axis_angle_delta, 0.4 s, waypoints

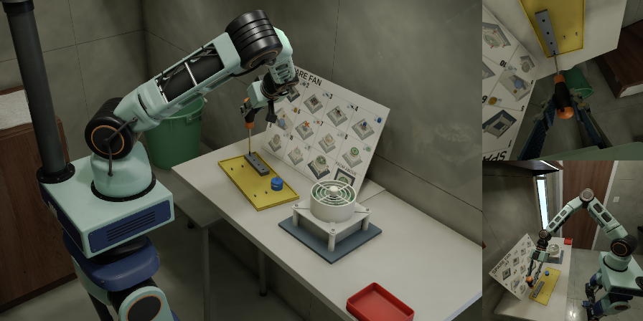R 544 176 194, 17 70 -70, -98 20 -3, 33. Base. Camera -381 -992 955, 51 67 -54, 80 -61 0

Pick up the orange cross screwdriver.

position: 0.0 0.2 -0.1; rotation: -0.94 0.35 0.00 0.9; gripper: 0.0
base: 0.0 0.0 0.0
